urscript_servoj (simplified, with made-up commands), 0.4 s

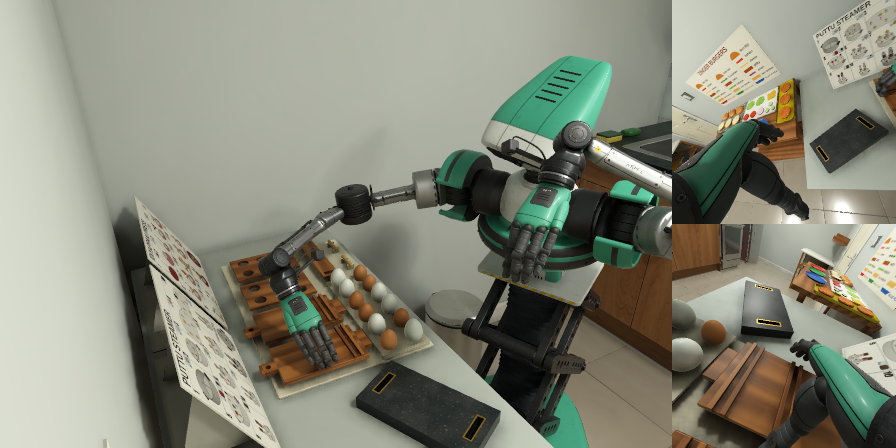R joints 89 50 -79 61 122 -77 -56, 590 -271 52, -23 14 -96, 43 90 3, 96, tips 15 -29 113, 21 122 113, 4 123 115, -12 123 111, -29 120 90. L joints 131 48 -75 113 89 -101 65, 457 124 362, 0 0 -100, -100 0 0, 96, tips 15 12 123, 21 -106 124, 4 -106 125, -13 -107 122, -28 -104 102. Torso joints 177. Base. Camera 1245 402 829, -66 -61 -44, -66 75 -4
right: servoj([1.5503, 0.8779, -1.3721, 1.0658, 2.1375, -1.3371, -0.9739])
right: rq_move(0)
right: set_thumb([0.015, -0.029, 0.113])
right: set_index([0.021, 0.122, 0.113])
right: set_middle([0.004, 0.123, 0.115])
right: set_ring([-0.012, 0.123, 0.111])
right: set_little([-0.029, 0.120, 0.090])
left: servoj([2.2913, 0.8336, -1.3086, 1.9772, 1.5499, -1.7547, 1.1295])
left: rq_move(0)
left: set_thumb([0.015, 0.012, 0.123])
left: set_index([0.021, -0.106, 0.124])
left: set_middle([0.004, -0.106, 0.125])
left: set_ring([-0.013, -0.107, 0.122])
left: set_little([-0.028, -0.104, 0.102])
set_torso([0.177])
set_base([0.000, 0.000, 0.0000])

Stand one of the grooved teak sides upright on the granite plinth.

right: servoj([1.4995, 0.8615, -1.3631, 1.0392, 2.1335, -1.3037, -1.0182])
right: set_thumb([0.015, -0.024, 0.116])
right: set_index([0.021, 0.115, 0.119])
right: set_middle([0.004, 0.115, 0.121])
right: set_ring([-0.012, 0.116, 0.116])
right: set_little([-0.028, 0.112, 0.096])
left: servoj([2.2909, 0.8333, -1.3091, 1.9758, 1.5494, -1.7542, 1.1286])
set_base([0.000, 0.000, -0.0003])
